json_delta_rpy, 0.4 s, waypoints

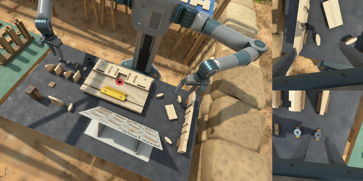R 508 -539 850, 0 0 -100, 0 -100 0, 45. L 470 407 942, -1 0 -100, 38 -93 -1, 128. Base. Camera 1047 154 1748, -48 -6 -87, -34 93 13

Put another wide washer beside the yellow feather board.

{"right": {"position": {"x": 2.4, "y": -0.9, "z": -31.5}}, "left": {"position": {"x": 0.0, "y": -0.1, "z": 0.1}}}
